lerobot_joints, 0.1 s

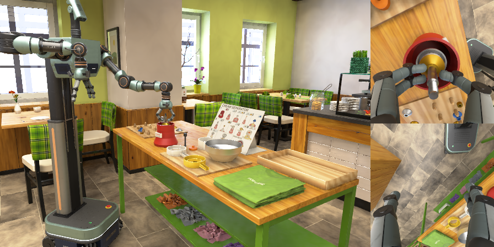R joints -3 93 119 91 -86 -61, 393 -431 387, 0 0 -100, 0 100 0, 126, tips 0 -75 146, 12 74 147, -12 74 147. L joints 44 -9 47 -3 -91 29, 627 129 166, -1 -7 -100, -92 -39 3, 22, tips 0 21 130, 12 -18 131, -12 -18 131. Torso joints 881. Base. Camera 1304 -1661 562, -28 94 -21, 96 29 0
{"right_j1.pos": -3.1, "right_j2.pos": 93.2, "right_j3.pos": 119.4, "right_j4.pos": 91.3, "right_j5.pos": -85.8, "right_j6.pos": -60.6, "right_grip.pos": 100, "right_thumb_x.pos": 0.0, "right_thumb_y.pos": -74.9, "right_thumb_z.pos": 145.6, "right_index_x.pos": 11.5, "right_index_y.pos": 73.6, "right_index_z.pos": 146.7, "right_middle_x.pos": -11.5, "right_middle_y.pos": 73.6, "right_middle_z.pos": 146.7, "left_j1.pos": 44.1, "left_j2.pos": -9.4, "left_j3.pos": 46.9, "left_j4.pos": -2.8, "left_j5.pos": -91.1, "left_j6.pos": 29.4, "left_grip.pos": 17, "left_thumb_x.pos": 0.0, "left_thumb_y.pos": 21.2, "left_thumb_z.pos": 130.2, "left_index_x.pos": 11.5, "left_index_y.pos": -17.9, "left_index_z.pos": 131.4, "left_middle_x.pos": -11.5, "left_middle_y.pos": -18.0, "left_middle_z.pos": 131.0, "t1.pos": 880.5, "forward.pos": 0.0, "left.pos": 0.0, "turn_left.pos": 0.0}

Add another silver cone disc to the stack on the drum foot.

{"right_j1.pos": -3.1, "right_j2.pos": 93.1, "right_j3.pos": 119.4, "right_j4.pos": 91.3, "right_j5.pos": -85.8, "right_j6.pos": -60.6, "right_grip.pos": 100, "right_thumb_x.pos": 0.0, "right_thumb_y.pos": -74.9, "right_thumb_z.pos": 145.6, "right_index_x.pos": 11.5, "right_index_y.pos": 73.6, "right_index_z.pos": 146.8, "right_middle_x.pos": -11.5, "right_middle_y.pos": 73.6, "right_middle_z.pos": 146.8, "left_j1.pos": 43.8, "left_j2.pos": -9.7, "left_j3.pos": 51.9, "left_j4.pos": -3.1, "left_j5.pos": -95.8, "left_j6.pos": 29.4, "left_grip.pos": 21, "left_thumb_x.pos": 0.0, "left_thumb_y.pos": 23.0, "left_thumb_z.pos": 130.2, "left_index_x.pos": 11.5, "left_index_y.pos": -21.5, "left_index_z.pos": 131.3, "left_middle_x.pos": -11.5, "left_middle_y.pos": -21.6, "left_middle_z.pos": 131.0, "t1.pos": 880.6, "forward.pos": 0.0, "left.pos": 0.0, "turn_left.pos": 0.0}
